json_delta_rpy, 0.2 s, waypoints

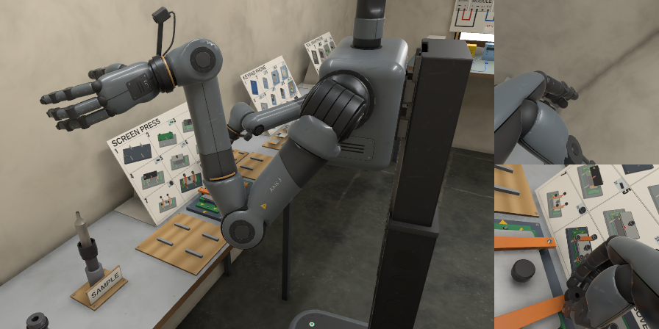R 518 -136 868, -1 1 -100, 83 56 -1, 16, tips 17 30 123, 25 62 125, 6 64 124, -13 42 57. L 484 431 1347, 98 6 -17, 9 -98 16, 96, tips 17 13 122, 29 -106 123, 6 -107 125, -18 -107 121. Base. Camera -34 920 1545, 34 -81 -48, -93 -37 -3

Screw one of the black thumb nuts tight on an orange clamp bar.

{"right": {"position": {"x": 0.1, "y": -1.6, "z": -0.1}, "rotation": {"roll": -1.0, "pitch": -0.5, "yaw": -28.0}, "grip": 0.01, "thumb": {"thumb_x": 3.0, "thumb_y": 25.4, "thumb_z": -10.1}, "index": {"index_x": -0.9, "index_y": -15.0, "index_z": -5.9}, "middle": {"middle_x": 0.0, "middle_y": -13.5, "middle_z": -5.8}, "ring": {"ring_x": 0.2, "ring_y": -0.8, "ring_z": 0.4}}, "left": {"position": {"x": -0.3, "y": 0.0, "z": 0.2}}, "base": {"forward": -0.1, "left": 0.0, "turn_left": 0.0}}
